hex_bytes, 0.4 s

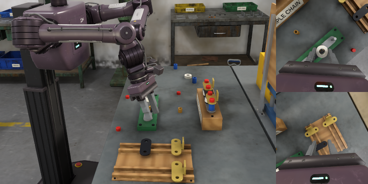R 28 500 923, 30 94 -16, -49 1 -87, 39. L 19 582 1235, 22 94 -26, -78 0 -63, 40. Base. Camera 684, -2 41 91, 100 4 0

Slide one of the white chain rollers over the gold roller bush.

7FA7FC7FE800800800A5B7F480483B800800800B7D800800800
